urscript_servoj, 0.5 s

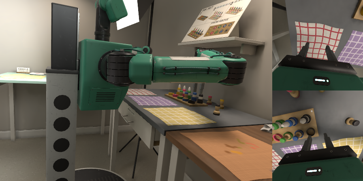R joints 94 27 -81 90 94 -100 69, 616 -93 897, 0 1 -100, -9 -100 -1, 43. L joints 102 69 -85 113 100 -103 39, 500 375 920, 0 -1 -100, -10 -99 1, 59. Torso joints 449. Base. Camera -150 -858 1040, 42 89 -17, 91 -42 8
servoj([1.6413, 0.4681, -1.4151, 1.5742, 1.6355, -1.7495, 1.2063]) # right
rq_move(155) # right
servoj([1.7718, 1.2035, -1.4789, 1.9675, 1.7502, -1.7948, 0.6834]) # left
rq_move(118) # left
set_torso([0.449])
set_base([0.000, 0.000, 0.0000])

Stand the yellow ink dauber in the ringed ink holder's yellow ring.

servoj([1.6195, 0.5120, -1.4113, 1.4168, 1.5871, -1.7522, 0.9990]) # right
rq_move(148) # right
servoj([1.7712, 1.2037, -1.4795, 1.9667, 1.7495, -1.7945, 0.6823]) # left
set_base([0.000, 0.000, -0.0001])
